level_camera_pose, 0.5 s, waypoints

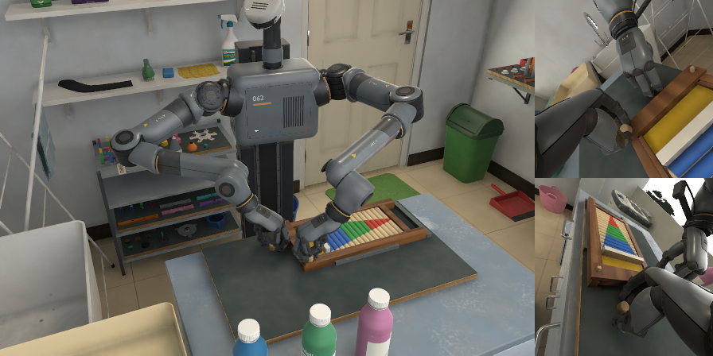R -9 834 1019, 0 100 -1, 96 0 -28, 29, tips 17 24 123, 26 69 124, 6 70 124, -13 41 66. L 95 799 929, -1 100 -1, 98 1 22, 11, tips 17 -34 123, 25 -62 125, 6 -62 125, -14 -43 56. Base. Camera 1748, -1 52 86, 100 2 0
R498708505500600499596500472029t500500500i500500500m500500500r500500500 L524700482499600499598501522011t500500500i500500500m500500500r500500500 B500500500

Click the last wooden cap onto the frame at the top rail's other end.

R498707505500600499596500472009t500512499i499492500m500490499r500500498 L525695483499600499598501522017t500503500i500496500m500496500r500501500
